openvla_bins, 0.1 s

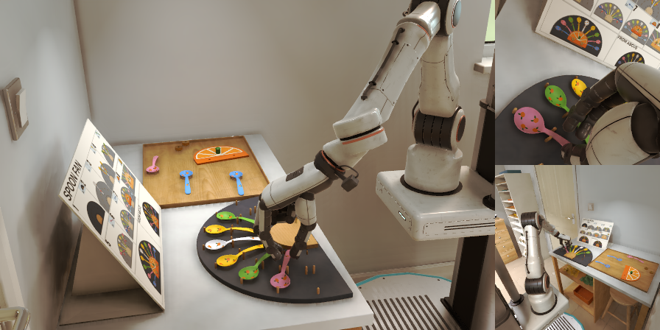R 80 175 1046, 2 92 39, -98 -6 17, 15, tips 21 48 177, 34 84 178, 9 85 178, -14 58 89, -30 56 81. Base. Camera 627, -2 -92 -39

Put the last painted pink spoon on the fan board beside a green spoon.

120 118 137 127 125 127 35 128 128 128 128 128 128 128 128 128 128 128 130 128 128 129 128 128 128
